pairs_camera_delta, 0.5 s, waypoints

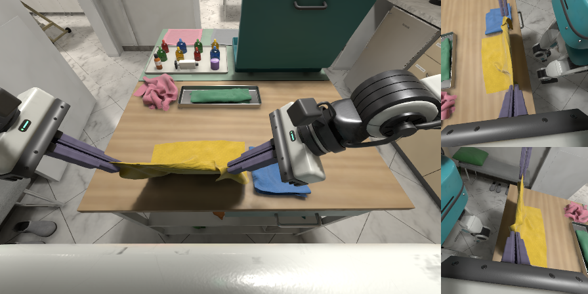R 32 45 367, -64 37 67, -1 -88 47, 2. L -236 41 357, 36 44 82, 1 88 -47, 2. Base. Head 0 55. Camera 1309, 0 -57 -82

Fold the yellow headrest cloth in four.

R: position x=+4 y=-14 z=+49 rotation rx=-7.0 ry=+2.0 rz=-1.0 grip=+1 | L: position x=+5 y=-14 z=+49 rotation rx=-7.5 ry=-3.2 rz=+1.7 grip=-2
